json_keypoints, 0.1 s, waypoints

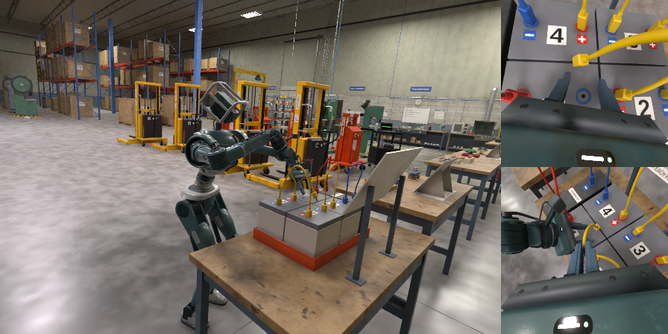R 527 -98 387, 50 49 -72, 69 -72 -1, 6. L 592 -37 245, 58 -39 -71, -58 -82 -2, 50. Base. Camera 813 -1450 665, -35 91 -22, 92 38 7
{"right": {"points": [467.0, -156.4, 473.4, 517.8, -88.7, 387.4, 535.7, -107.2, 387.2]}, "left": {"points": [522.0, 10.8, 330.7, 571.4, -65.2, 244.6, 612.0, -8.0, 246.1]}, "base": [0.0, 0.0, 0.000]}

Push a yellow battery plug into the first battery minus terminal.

{"right": {"points": [466.8, -156.6, 473.2, 519.7, -90.7, 387.4, 533.8, -105.3, 387.3]}, "left": {"points": [535.6, 4.8, 331.5, 586.8, -67.4, 244.7, 622.7, -16.7, 246.0]}, "base": [0.2, 0.4, 0.000]}
